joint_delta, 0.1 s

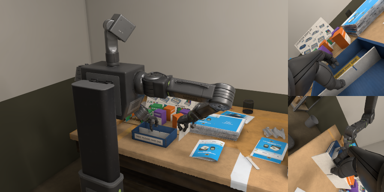R joints 99 90 -139 127 114 -22 -91, 334 -251 981, 33 11 -94, 2 99 12, 0, tips 12 34 104, 20 45 105, 5 46 105, -9 36 47, -18 35 43. L joints 71 16 -124 100 9 -74 120, 467 14 879, 20 -1 -98, -98 3 -20, 39, tips 13 -13 104, 20 -65 106, 5 -66 105, -9 -34 55, -18 -33 50. Torso joints 858. Base. Camera -956 -789 1672, 81 49 -33, 51 -86 -3

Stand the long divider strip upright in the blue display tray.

R500500500501498501502500t501510496i499495498m500496498r500500500l501500500 L560549508598533469481501t500500500i500500500m500500500r500500499l500500499 B500500500
